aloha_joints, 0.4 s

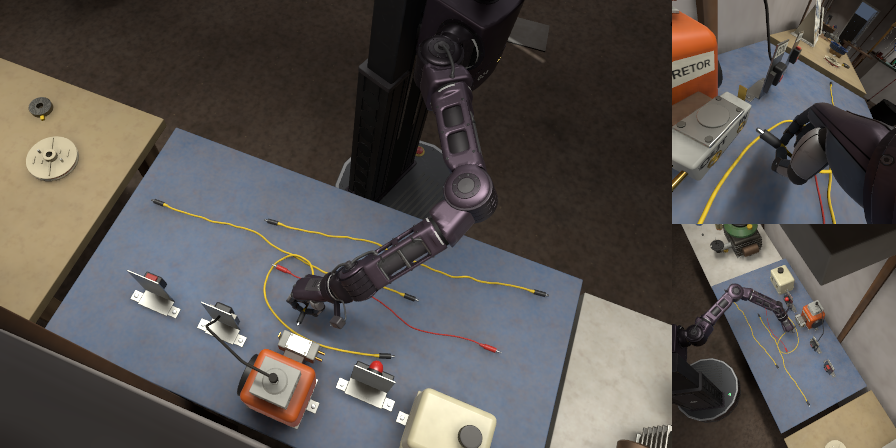R joints 94 36 113 77 -133 -36 79, 172 -690 58, 8 -25 -96, -95 -32 0, 0, tips 14 30 91, 16 45 92, 6 37 55, -9 35 48, -18 34 44. Torso joints 634. Base. Camera 418 -891 1197, -27 32 -91, 74 67 2
[1.633, 0.632, 1.970, 1.344, -2.329, -0.631, 1.374, 0.00, 0.014, 0.030, 0.091, 0.016, 0.045, 0.092, 0.006, 0.037, 0.055, -0.009, 0.035, 0.048, -0.018, 0.034, 0.044, 0.634, 0.000, 0.000, 0.000]

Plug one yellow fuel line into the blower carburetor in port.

[1.583, 0.677, 1.969, 1.219, -2.362, -0.746, 1.400, 0.00, 0.015, 0.034, 0.089, 0.017, 0.041, 0.090, 0.006, 0.037, 0.055, -0.009, 0.035, 0.048, -0.018, 0.035, 0.043, 0.635, 0.000, 0.000, 0.000]
